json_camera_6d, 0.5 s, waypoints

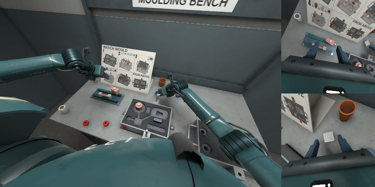R 144 -17 710, -27 8 96, 90 -33 28, 60. L -220 -97 572, 11 13 99, 98 13 -13, 56. Base. Camera 583, 0 -67 -74
{"right": {"position": [0.144, -0.017, 0.710], "rotation": [-0.340, -0.940, -0.016, 0.902, -0.331, 0.278], "gripper": 0.060}, "left": {"position": [-0.220, -0.097, 0.572], "rotation": [0.147, -0.983, 0.111, 0.983, 0.132, -0.127], "gripper": 0.056}, "base": [0.000, 0.000, 0.000]}

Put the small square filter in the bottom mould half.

{"right": {"position": [0.133, -0.002, 0.763], "rotation": [-0.346, -0.938, -0.010, 0.898, -0.334, 0.286], "gripper": 0.060}, "left": {"position": [-0.220, -0.097, 0.572], "rotation": [0.147, -0.983, 0.111, 0.983, 0.132, -0.127], "gripper": 0.056}, "base": [0.000, 0.000, 0.000]}
